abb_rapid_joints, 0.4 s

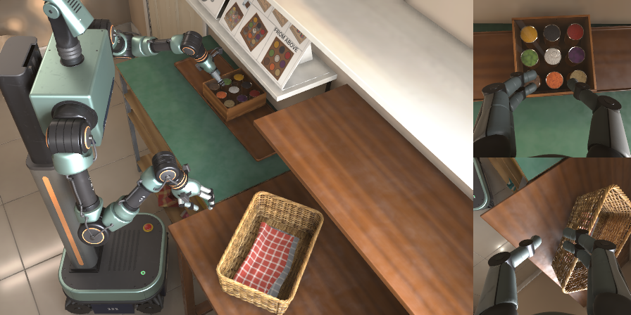R joints 0 16 140 20 -112 15, 428 -248 172, 43 7 -90, 90 0 43, 33, tips 0 -26 145, 12 25 147, -12 25 146. L joints -1 46 124 30 -92 136, 480 406 148, 43 19 -88, 42 -91 1, 48, tips 0 33 145, 12 -32 146, -12 -33 147. Torso joints 709. Base. Camera 482 -1174 1484, 4 65 -76, 100 -2 3
T_ROB_R: MoveAbsJ [0.2,15.7,139.9,19.6,-112.2,14.8], vmax, fine, tool0;
T_ROB_R: g_MoveTo 33.4;
T_ROB_R: Set_thumb [0.0,-25.9,145.4];
T_ROB_R: Set_index [11.5,24.7,146.6];
T_ROB_R: Set_middle [-11.5,24.5,146.3];
T_ROB_L: MoveAbsJ [-1.1,46.1,123.8,29.6,-92.1,136.0], vmax, fine, tool0;
T_ROB_L: g_MoveTo 48.1;
T_ROB_L: Set_thumb [0.0,32.8,145.3];
T_ROB_L: Set_index [11.5,-31.9,146.4];
T_ROB_L: Set_middle [-11.5,-32.9,147.0];
Set_torso [709.1];
Set_base [0.0,0.0,0.0];

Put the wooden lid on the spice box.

T_ROB_R: g_MoveTo 33.5;
T_ROB_R: Set_thumb [0.0,-26.0,145.4];
T_ROB_R: Set_index [11.5,24.8,146.5];
T_ROB_R: Set_middle [-11.5,24.6,146.3];
T_ROB_L: MoveAbsJ [-11.6,64.7,133.0,41.1,-86.5,152.9], vmax, fine, tool0;
T_ROB_L: g_MoveTo 48.5;
T_ROB_L: Set_thumb [0.0,32.5,145.2];
T_ROB_L: Set_index [11.5,-32.3,146.1];
T_ROB_L: Set_middle [-11.5,-33.1,146.9];
